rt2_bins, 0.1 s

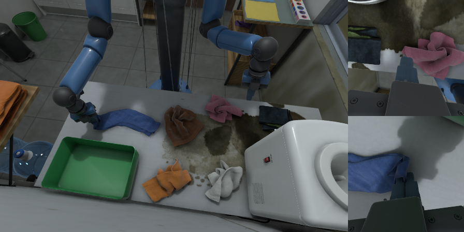R 537 -283 807, -4 6 -100, 52 -85 -8, 6. L 375 432 953, 18 17 -97, -15 -97 -20, 0. Base. Camera 823 145 1540, -45 -5 -89, -14 99 2

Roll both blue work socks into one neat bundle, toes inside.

0 128 128 128 123 125 130 255 128 128 128 128 128 128 255 128 128 128
